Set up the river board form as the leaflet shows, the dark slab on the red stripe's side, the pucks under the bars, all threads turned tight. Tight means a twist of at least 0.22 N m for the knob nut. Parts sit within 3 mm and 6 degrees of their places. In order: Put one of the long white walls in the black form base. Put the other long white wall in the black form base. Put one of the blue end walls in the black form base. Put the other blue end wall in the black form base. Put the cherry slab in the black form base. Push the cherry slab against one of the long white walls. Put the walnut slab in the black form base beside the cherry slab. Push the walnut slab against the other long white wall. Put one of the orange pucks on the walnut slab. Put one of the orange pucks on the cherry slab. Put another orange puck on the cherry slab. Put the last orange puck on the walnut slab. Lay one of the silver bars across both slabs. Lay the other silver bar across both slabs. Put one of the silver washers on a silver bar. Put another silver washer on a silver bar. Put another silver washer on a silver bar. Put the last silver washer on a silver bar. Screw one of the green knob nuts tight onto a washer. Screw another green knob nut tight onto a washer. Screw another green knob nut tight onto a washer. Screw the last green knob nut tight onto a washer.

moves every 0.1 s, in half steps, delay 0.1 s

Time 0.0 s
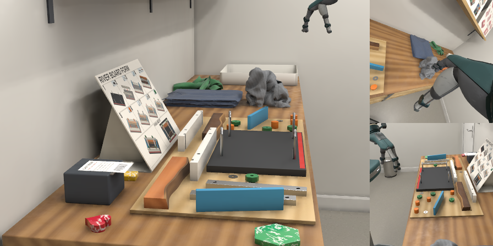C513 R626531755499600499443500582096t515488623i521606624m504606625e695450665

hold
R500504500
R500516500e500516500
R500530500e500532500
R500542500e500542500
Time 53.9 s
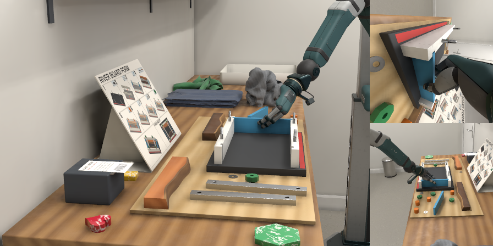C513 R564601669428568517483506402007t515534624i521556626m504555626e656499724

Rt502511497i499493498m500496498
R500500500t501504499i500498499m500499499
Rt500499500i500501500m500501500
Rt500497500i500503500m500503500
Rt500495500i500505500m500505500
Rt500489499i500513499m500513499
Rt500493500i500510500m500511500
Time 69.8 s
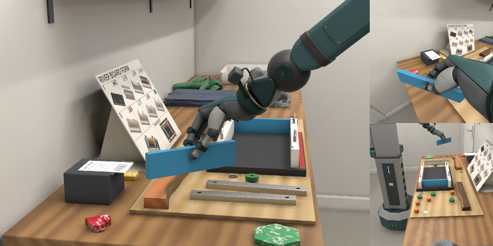C513 R504573497446581476459500591007t516534624i521555626m505556625e611483451

B500500424
B500500423
B500500424
B500500428
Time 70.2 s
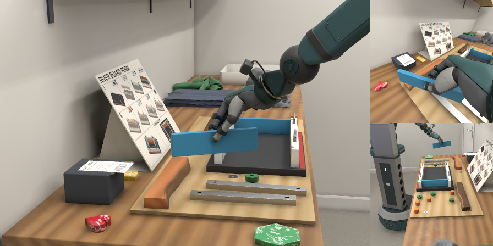C513 R518572528442581489481500598007t516534624i521555626m505556625e612483458

B500500433
B500500440
R501500498 B500500449
B500500460
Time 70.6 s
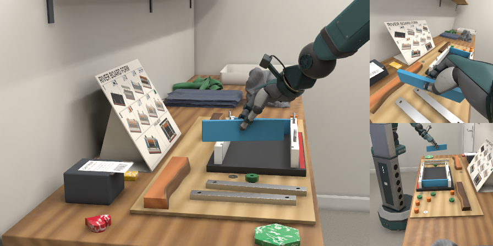C513 R536572551441581501501500600007t516534624i521555626m505556625e614483464

B500500473
R500498500 B500500485
R498498499
hold
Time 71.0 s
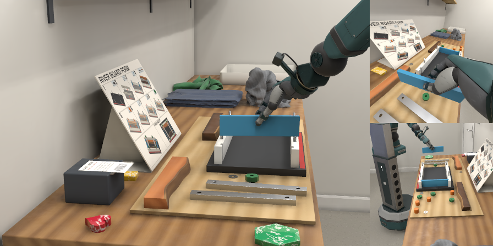C513 R545572560441581506510500600007t516534624i521555626m505556625e615483466

hold
hold
R503504520500502500500 B500500500
R505510543500506500500
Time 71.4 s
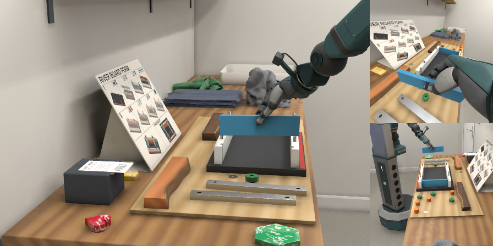C513 R545572560441581506510500600007t516534624i521555626m505556625e615483466

R506516562499508502500
R507520576499510502500
R510520579499510502500
R510522575501510503500
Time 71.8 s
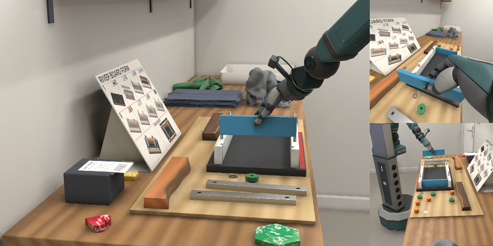C513 R546576574441580509516501599007t516534624i521555626m505556625e612487475

R510524564501508503500
R510526551502506501500
R508530535500504500500
R505530519
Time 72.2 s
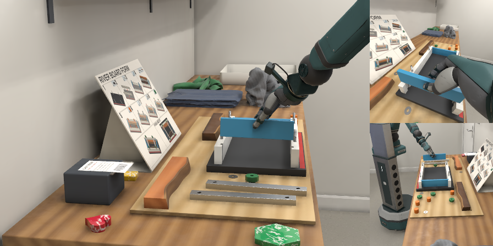C513 R548582587441580512521501598007t516534624i521555626m505556625e609493485

R503518508
hold
hold
hold
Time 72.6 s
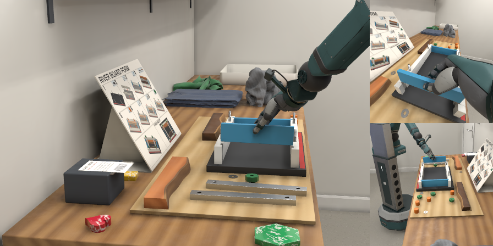C513 R548585589441580512522501598007t516534624i521555626m505556625e608496488

hold
R500498500502500501500
R500500500503498499500
R500504500
R500506500
R500508500
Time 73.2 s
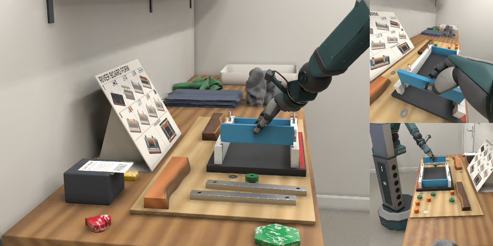C513 R548586589442580513521500598007t516534624i521555626m505556625e608496488

R500508500
R500508500
R500508500
hold
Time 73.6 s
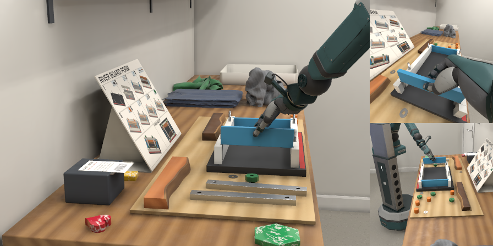C513 R548587589442580513521500598007t516534624i521555626m505556625e607496489

hold
hold
R500516500t501514496i499491497
R500534500
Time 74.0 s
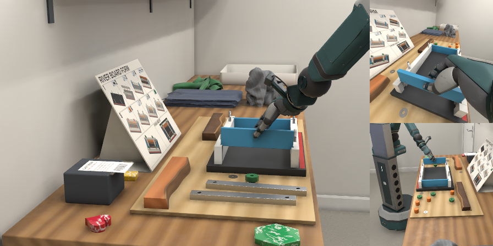C513 R548588589442580513521500598007t516534624i521555626m505556625e607497489

R500542500
R500540500
R500532500
R500524500
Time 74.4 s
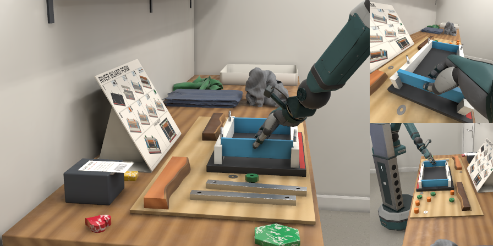C513 R548596589442580513521500598007t516534625i521556626m505556625e605500493

R502512501
R502504501
hold
hold
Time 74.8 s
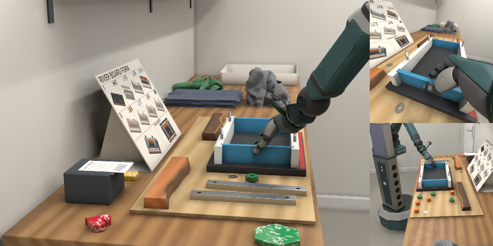C513 R548599589442580513521500598007t516533625i521555626m505556625e605501494

Rt501507498i500495498m500498499
Rt500501500i500500501m500499500
Rt500498500i500502500m500502500
Rt500496500i500504500m500505500
R500502500t500491499i500514499m500511499
Rt499489499i500516498m500511500
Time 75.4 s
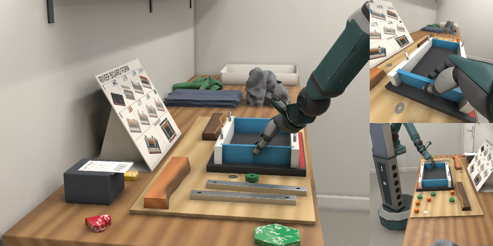C513 R548599589442580513521500598013t516530625i521556627m504559625e605501494

Rt499494499
Rt500499500i500504498
Rt500502500
Ri500498500
R500486500
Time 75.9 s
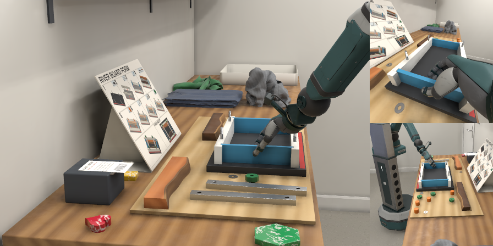C513 R548600589442580513521500598031t515523624i521570625m504569625e605501494

R500464500t500501500
R501442498
R500426500
R500424500
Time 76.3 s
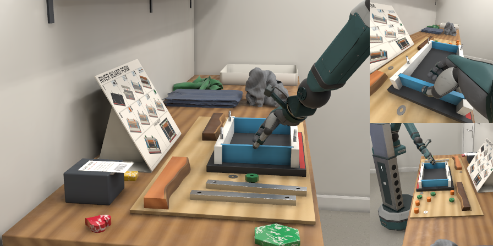C513 R548593589441580513521500598030t515524624i521569625m504569625e606498491

R500432500
R501454498
R498480499
hold
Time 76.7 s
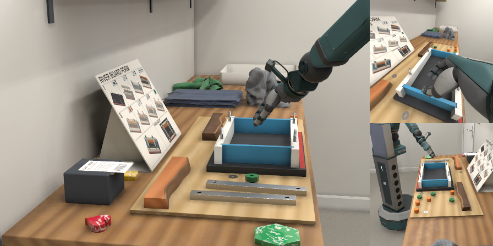C513 R548579589442580513521500598029t515525624i521569625m504569625e609493486

hold
hold
B500500503
B500500512
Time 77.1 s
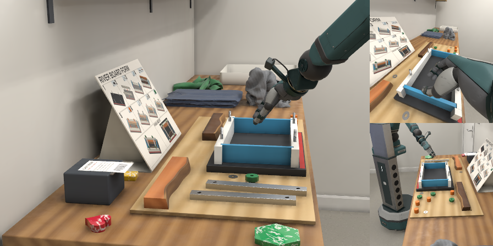C513 R548578589442580513521500598029t515525624i521569625m504569625e609493486

B500500526
B500500540
R499498497 B500500552
B500500561
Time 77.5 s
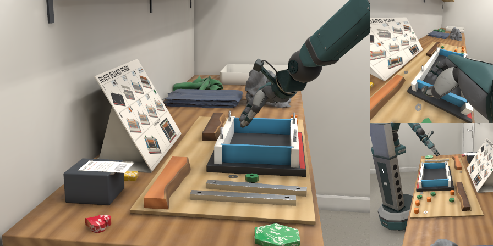C513 R536578580441580508512500599029t515525624i521569625m504569625e607493483

B500500568
R500500500 B500500573
B500500575
R498500499 B500500574
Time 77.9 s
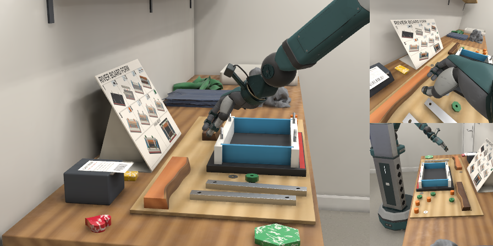C513 R511578555440580495491500600029t515525624i521569625m504569625e601493475

B500500571
B500500564
B500500556
R502500501 B500500546
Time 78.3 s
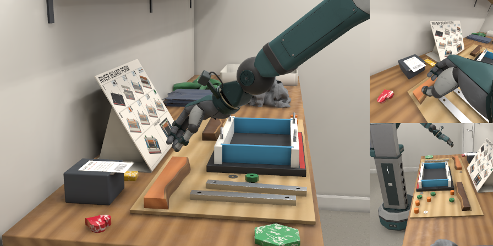C513 R493578526443580483471500596029t515525624i521569625m504569625e597493466

B500500534
B500500520
R500500500 B499500507
R501500503 B495500500
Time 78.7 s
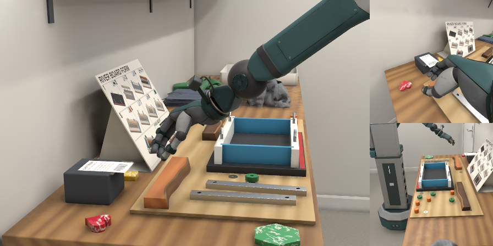C513 R487578513444580478463500593029t515525624i521569625m504569625e596493461

B487500499
B478500501
B470500502
B463500502
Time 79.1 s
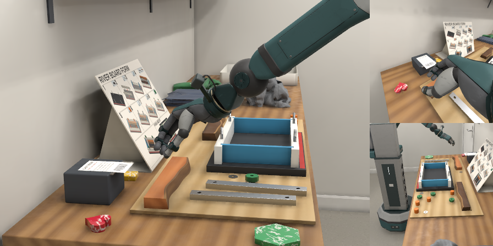C513 R489578519444580478463500593029t515525624i521569625m504569625e597493466

B456500502
B450500503
B444500504
B439500504
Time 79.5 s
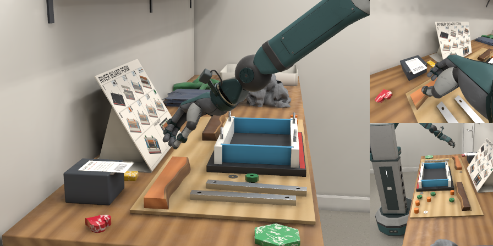C513 R493578537445580478462500593029t515525624i521569625m504569625e602493484

B435500504
B432500504
B430500505
B429500505
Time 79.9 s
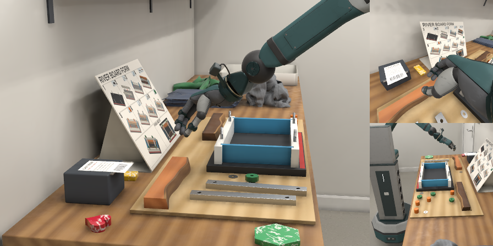C513 R500578563445580477461500592029t515525624i521569625m504569625e608493510

B429500505
B429500504
B431500504
B434499504
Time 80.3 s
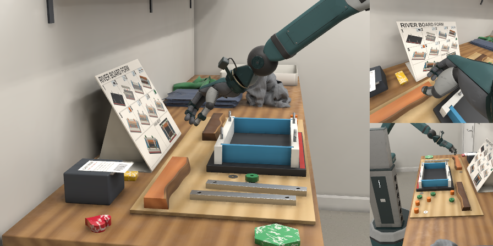C513 R506578592445580476460500592029t515525624i521569625m504569625e615493539

B438499505
B442500502
B448500501
B454500503
